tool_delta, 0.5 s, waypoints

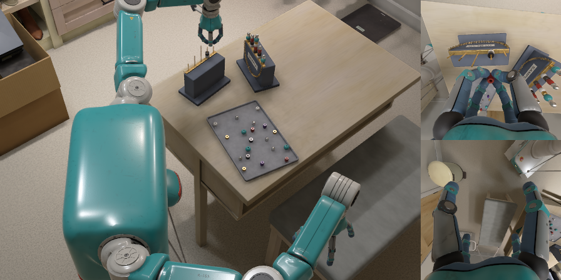R 303 1213 640, 0 100 0, -8 0 100, 126, tips 0 -73 123, 72 0 123, 0 72 123, -72 0 123. L 13 1295 1481, 1 100 -1, 2 1 100, 9, tips 0 11 123, 12 0 123, 0 -12 123, -11 0 123. Base. Camera 1514, 1 79 62, 100 -1 0

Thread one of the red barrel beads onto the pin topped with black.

R500500500t500500500m500500500r500500500 L512513501500501494491t500492496i493500497m500512494r510500495 B500500500
